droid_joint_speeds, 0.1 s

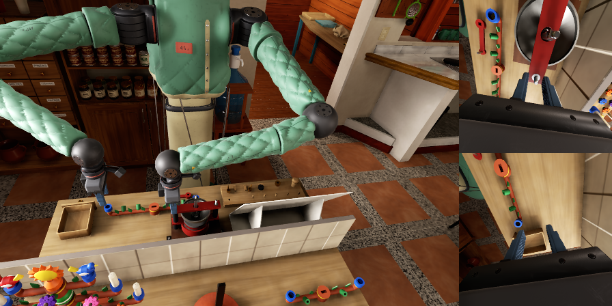R joints 85 71 -114 125 -109 68 -31, 560 -374 212, 0 0 -100, 100 0 0, 43. L joints 76 16 -101 103 73 -79 -1, 632 -134 204, 0 0 -100, 100 0 0, 27. Torso joints 888. Base. Camera 1236 -127 975, -73 21 -65, 21 97 9

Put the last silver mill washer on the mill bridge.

[0.00, 0.00, 0.00, 0.00, 0.00, 0.00, 0.00, 0.61, 0.06, 0.02, 0.05, 0.04, 0.06, -0.05, 0.00, 0.75, 0.001, 0.000, 0.000, 0.00]
